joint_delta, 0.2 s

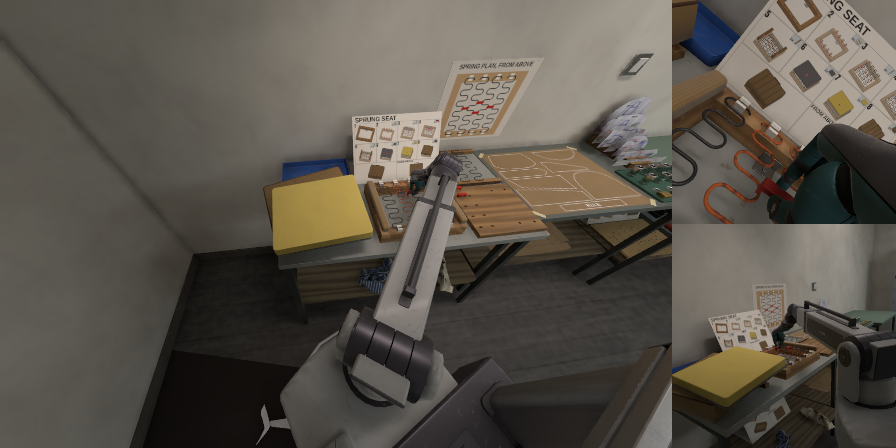R joints 58 96 84 21 -66 -37, 453 -509 891, 0 0 -100, 91 -42 0, 0, tips 16 41 121, 16 63 122, 6 34 81, -8 29 68, -16 31 59. Torso joints 533. Base. Camera 19 129 1509, 55 -34 -76, -52 -85 0

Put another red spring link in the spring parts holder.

R522512519510481483501t502517493i502486496m501499496r500500497l500500499 B500500500
